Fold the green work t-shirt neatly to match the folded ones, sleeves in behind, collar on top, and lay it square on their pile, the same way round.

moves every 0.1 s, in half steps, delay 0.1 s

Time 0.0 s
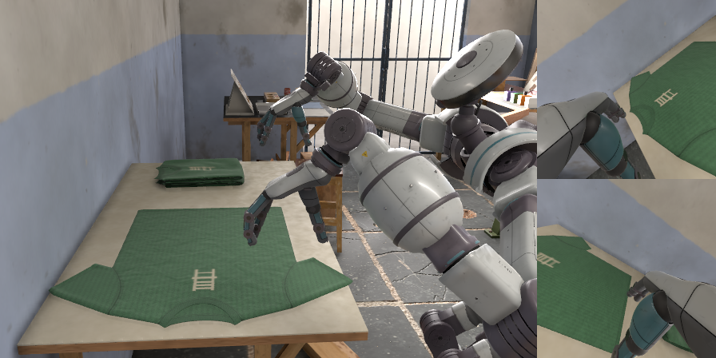C518 R510601644500600500400500504119t521486652i530630654m506630655e583593739 L508614492500600500600500496119t522514652i530370654m506370654e603623425

hold
R498502502t500503501i500497501m500496500 L498502502t500497501i500503501m500504500
R494506503t500507501i500493501m500493500 L496504504t500493501i500507501m500507500
R487512507t500510501i500490501m500490500 L493508507t500490501i500510501m500510500
R481518512500498500500t500511500i500490500m500489500 L489514511500498500500t500489500i500510500m500511500
R474526517t500510500i500490500m500489500 L484520516t500490500i500510500m500511500
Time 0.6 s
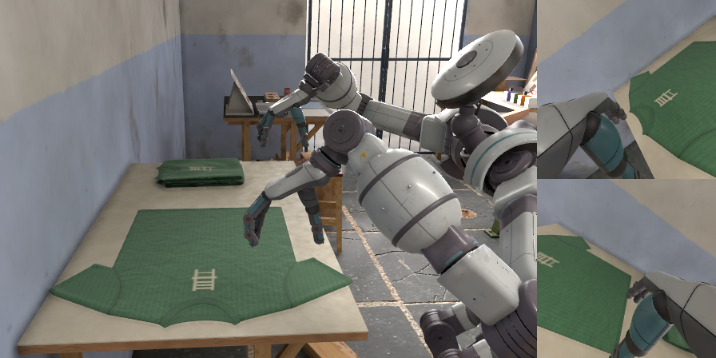C518 R508603645500600500400500503105t522495653i530620655m506622654e583594739 L507615493500600500600500496105t522505653i530380655m506378654e602624426

R468532521500498500500t500510500i500490500m500489500 L482526520500496500500t500490500i500510500m500511500
R464538520500496500500t500511500i500490500m500489500 L480532522t500489500i500510500m500511500
R463542522500496500500t500511500i500490500m500489500 L479534524500496500500t500489500i500511500m500511500
R463544522t500504500i500499500m500499500 L478536522500496500500t500496500i500501500m500501500
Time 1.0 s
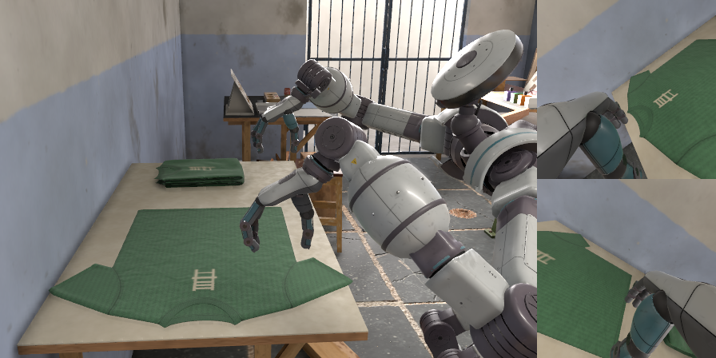C518 R502609649500600500400500501079t522508653i530607655m506608654e585598740 L503620498500600501600500498079t522492653i530392655m506392654e598628429

R466546520500496500500t500513500i500493500m500496500 L480536522500496500500t500486500i500507500m500504500
R468548521t500501500i500499500 L482536520500496500500t500499500i500501500
R468548519500496502500t500502500i500496500m500495500 L482536518498496500500t500498500i500504500m500505500
R470548519t500505500i500496500 L482538518t500494500i500505500m500503500
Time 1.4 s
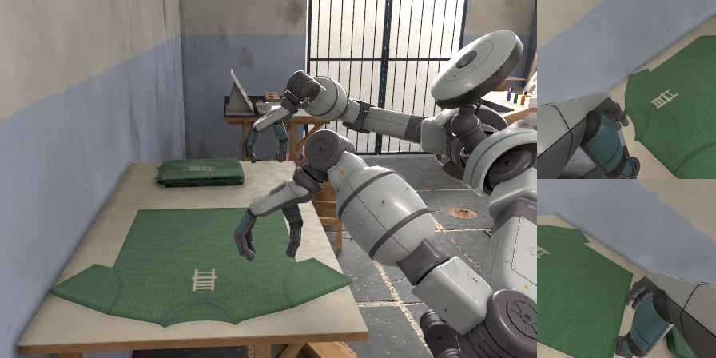C518 R495618653501600500400501499065t521517653i530602655m506603655e586602741 L499627501500600501600500501064t522482653i530398655m506397654e595632431

R472548517500498500500t501516498i500490499m500495499 L484538518500496500500t501483498i500511499m500505499
R474550515500496500500t500501500i500499500m500499500 L486540517t500498500i500502500m500501500
R474550513t500493500i500503500m500501500 L486540515500496500500t499507500i500496500m500499500
R476550514500496502500t499490501e510512505 L489540511500496500500
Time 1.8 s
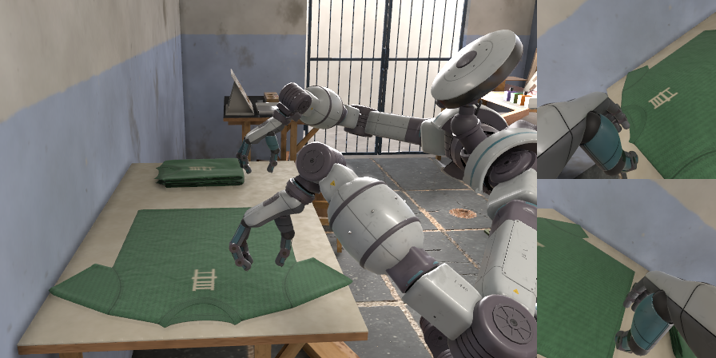C518 R488629657500600500400500496055t522523653i530597655m506599654e588607742 L495636505500600500600500504053t522476653i530404655m506401654e593637435

R478550514 L489538511500496502500
R480550514500496500500 L491540511500496502500
R483554512 L491540509
R483554510500498500500 L493542507500498500500
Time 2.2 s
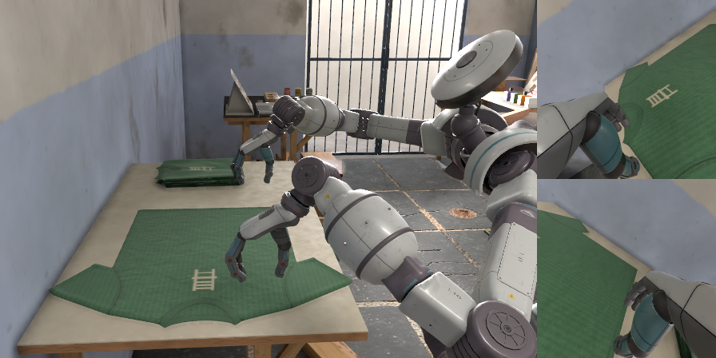C518 R484640660500600500400500494065t521516653i530600655m506601654e589610742 L493644508500600500600500507064t521484653i530400655m506399654e593641436

R485552508 L493542507
R487552507500498502500 L495542506
R489552507 L496540504
R491548507 L498536504e510506499
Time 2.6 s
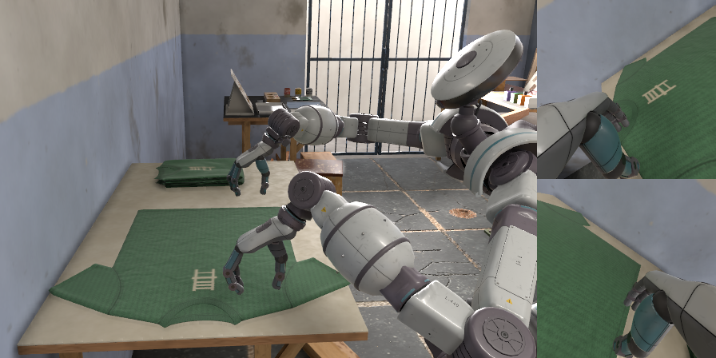C518 R481651661500600500400500492065t521516653i530600655m506601654e590614743 L491653509500600500600500508064t521484653i530400655m506399654e594645437

R494538503 L498530504
R496528502 L498522502
R498518502 L500516500
R500508502 L500506500
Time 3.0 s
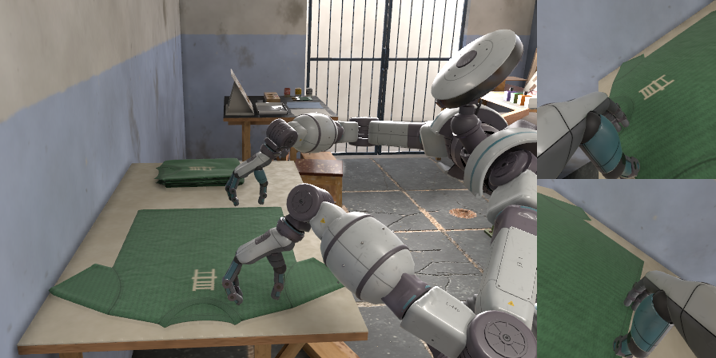C518 R480658662500600500400500492065t521516653i530600655m506601654e590616742 L491658510500600500600500507064t521484653i530400655m506399654e595645437

hold
R500500500 L500500500
hold
hold
R500508498 L500506500
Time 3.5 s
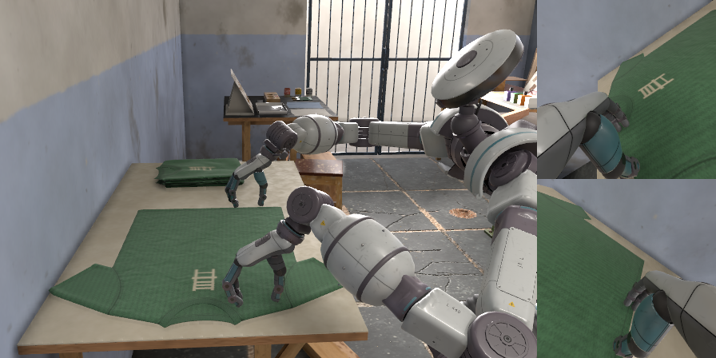C518 R480659662500600500400500492065t521516653i530600655m506601654e591617742 L491659510500600500600500507064t521484653i530400655m506399654e596646437

R500518498500500498500 L502516500
R500524498 L502522498
R500524498 L500524498
R500520498 L500520500
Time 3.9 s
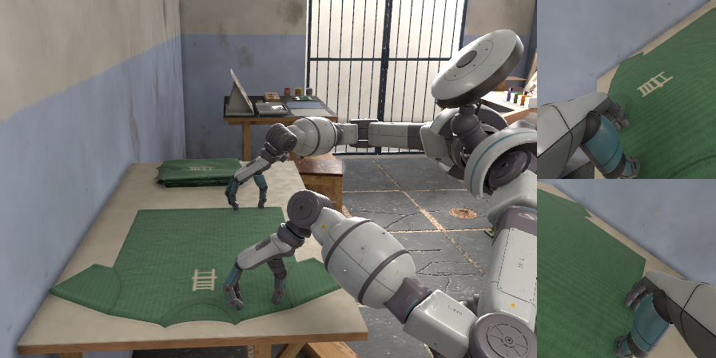C518 R480662662501600500400501492065t521516653i530600655m506601654e590618742 L491662510500600500600500507064t521484653i530400655m506399654e597646436

R500518500 L500516500
R500516500
R500512500m500500501 L498512500t501502501
R498510500t500499500
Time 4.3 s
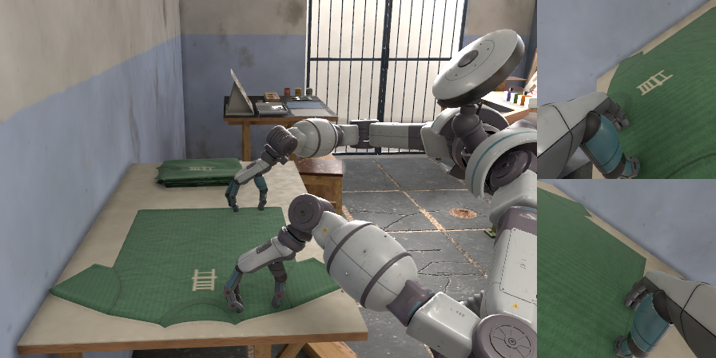C518 R480663662500600500400500493065t521516653i530601655m506601654e591619742 L491663510499600500600501508064t521484653i530399655m506399654e598647436

L500510500t501502500
L500508500
R500508500 Lm499500501
hold
hold
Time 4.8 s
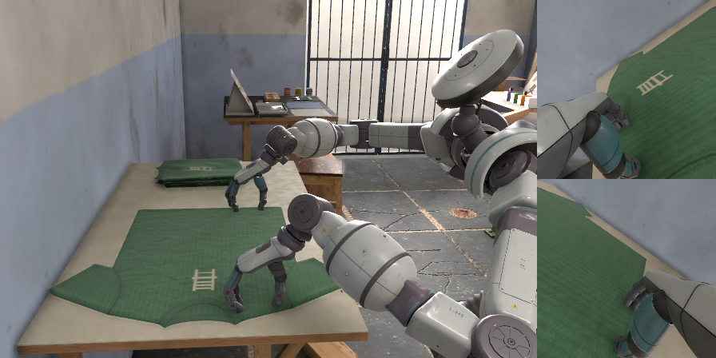C518 R480663662500600500400500492065t521515653i530600655m506601654e591618742 L491663510499600500600501507065t521485653i530399655m505400654e598647436

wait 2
Lm500499501
Li501500500
hold
Rt501500499i501501499m500501501
Ri501500499m500500501 Lm500500501
Rt500504500i500496500m500496501 Lt500496500i500504500m500504500
Rt500505500i500495500m500495500 Lt500495500i499505500m500505500
Rm500495500 L500508502i499505500m500506500
Rt500504500i500495500m500495500 Lt500495500i500505500m500505500
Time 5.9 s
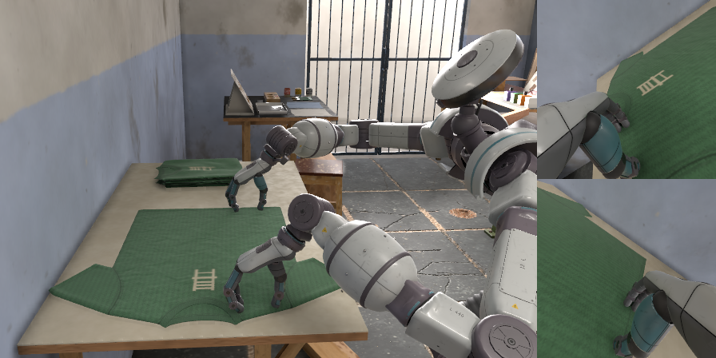C518 R479663662499600500400500492059t522518653i530597654m506598654e591619742 L491663509499600500600501507059t522483653i530403655m506403655e598647436

Rt500504500m500495500 Li500505500m500505500
Ri500496500m500495500 Lt500496500i500505500m500505500
Rt500504500i500496500m500495500 L500506500t500496500i500506500m500505500
Ri500496500m500496500 Lt500496500i500506500m500505500
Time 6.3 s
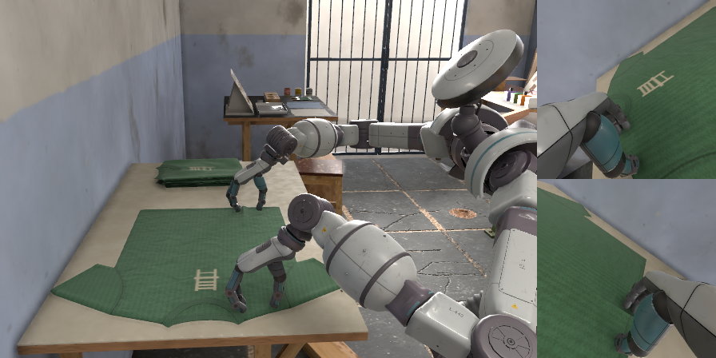C518 R480663662500600500400500492052t522521653i530593654m506593654e591619742 L491663510499600500600501508052t521480653i530407655m506408654e598647436

Rt500504500i500496500m500496500 L500508500t500496500i500506500m500505500
R500508500t500504500i500496500m500496500 Lt500495500i500506500m500505500
Ri500496500m500496500 Li500506500m500505500
Rt500504500i500496500m500496500 Lt500495500i500506500m500505500
